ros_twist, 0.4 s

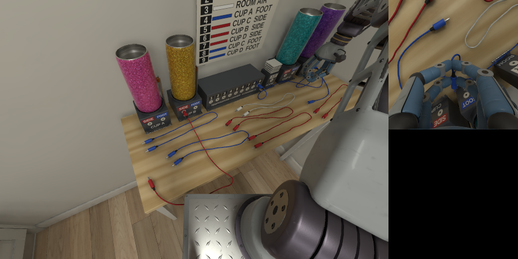R 902 -352 73, -7 14 -99, 15 98 13, 0, tips 19 -7 144, 18 3 144, -18 11 145, -18 -10 146. Base. Head 0 55. Camera 304 190 493, 58 0 -82, 0 -100 0

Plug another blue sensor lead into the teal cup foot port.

twist: {linear: {x: 0.046, y: -0.013, z: -0.046}, angular: {x: 0.10, y: -0.16, z: 1.21}}
gripper: {position: 0.000}
thumb: {thumb_x: 0.000, thumb_y: 0.000, thumb_z: 0.000}
index: {index_x: 0.000, index_y: 0.000, index_z: 0.000}
middle: {middle_x: 0.000, middle_y: 0.000, middle_z: 0.000}
ring: {ring_x: 0.000, ring_y: 0.000, ring_z: 0.000}
cmd_vel: {linear: {x: 0.000, y: 0.000}, angular: {z: 0.000}}
head: {pan: 0.00, tilt: 0.00}
